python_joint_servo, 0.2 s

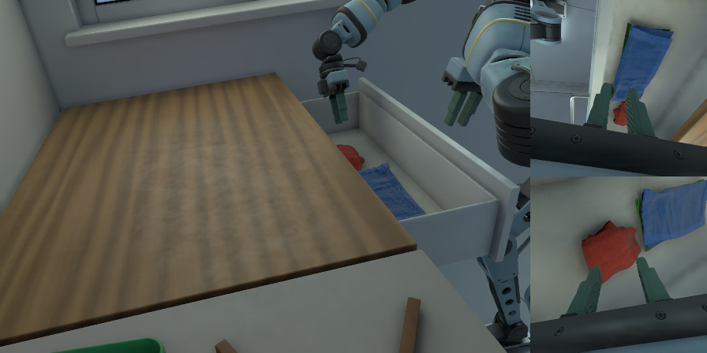R joints 77 80 -71 99 113 -60 4, 413 -401 732, 0 52 -85, 1 85 52, 45. L joints 103 4 -88 129 61 -100 30, 290 -59 843, 20 -18 -96, 98 0 20, 20. Torso joints 357. Base. Camera 793 661 1225, -12 -85 -51, -98 20 -10
right.servo_j([1.339, 1.403, -1.248, 1.724, 1.979, -1.047, 0.072])
right.gripper.move(0.045)
left.servo_j([1.790, 0.071, -1.528, 2.259, 1.066, -1.739, 0.516])
left.gripper.move(0.020)
torso.move(0.357)
base.move(0.000, 0.000, 0.000)

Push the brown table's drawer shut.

right.servo_j([1.443, 1.429, -1.206, 1.928, 1.739, -1.176, 0.396])
